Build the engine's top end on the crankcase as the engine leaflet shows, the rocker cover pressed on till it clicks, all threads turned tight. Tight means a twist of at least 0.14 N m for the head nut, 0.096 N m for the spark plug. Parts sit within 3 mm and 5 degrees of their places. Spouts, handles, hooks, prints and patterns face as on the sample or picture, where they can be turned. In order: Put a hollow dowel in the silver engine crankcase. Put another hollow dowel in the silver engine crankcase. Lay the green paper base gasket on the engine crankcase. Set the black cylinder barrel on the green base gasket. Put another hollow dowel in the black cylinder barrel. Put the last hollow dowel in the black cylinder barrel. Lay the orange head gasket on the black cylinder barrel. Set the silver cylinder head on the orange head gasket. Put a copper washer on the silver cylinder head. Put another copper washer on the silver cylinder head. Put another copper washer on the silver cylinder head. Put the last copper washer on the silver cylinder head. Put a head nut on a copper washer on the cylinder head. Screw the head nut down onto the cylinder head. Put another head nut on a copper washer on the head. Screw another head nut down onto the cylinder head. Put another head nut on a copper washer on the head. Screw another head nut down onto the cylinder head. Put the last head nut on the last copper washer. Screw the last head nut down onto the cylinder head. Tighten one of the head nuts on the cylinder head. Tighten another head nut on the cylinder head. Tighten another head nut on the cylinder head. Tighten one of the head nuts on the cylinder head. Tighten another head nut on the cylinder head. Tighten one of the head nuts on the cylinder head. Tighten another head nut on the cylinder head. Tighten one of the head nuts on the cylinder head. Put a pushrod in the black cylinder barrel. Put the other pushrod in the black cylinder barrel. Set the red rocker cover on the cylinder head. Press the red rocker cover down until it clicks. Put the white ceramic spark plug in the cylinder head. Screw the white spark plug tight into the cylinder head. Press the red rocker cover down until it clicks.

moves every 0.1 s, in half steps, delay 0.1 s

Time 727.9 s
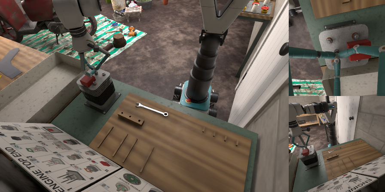C551 R434623382500600500403500475006t500491666i508505667m492505667e442559474

R504494500500648500500
R504494500500648500500t500509495i487494492m510491492
R504494500499642502500
R504494500499604502500
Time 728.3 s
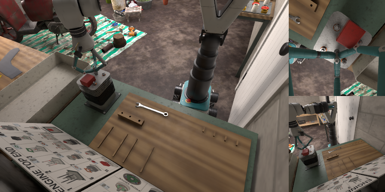C551 R434623382500600500416500554006t500491666i508505667m492505667e442559474

Rt500507496i490495494m508493494
R504494500500522500500t500502499i497498498m503497498
R504494500500496500500t500499500i501500500m500500501
R504494502500452500500t500499500m499501500
